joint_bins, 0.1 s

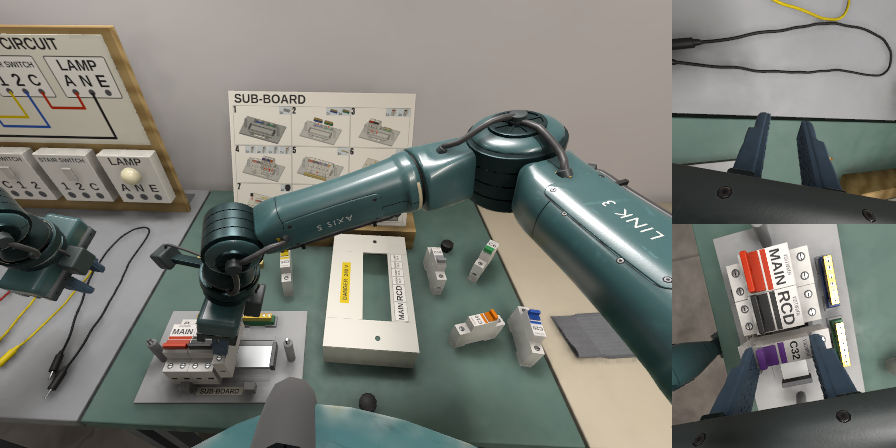R joints 89 2 -103 98 -97 62 14, 360 127 106, 4 27 -96, 99 -13 0, 46. L joints 91 71 -103 111 -113 68 -57, 476 363 124, 34 11 -94, 92 -24 30, 27. Torso joints 456. Base. Head -7 43. Camera 111 -11 539, 73 -9 -68, -13 -99 0

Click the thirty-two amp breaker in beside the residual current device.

124 126 123 125 124 123 128 85 126 127 124 127 125 124 130 62 135 128 128 128 128 128
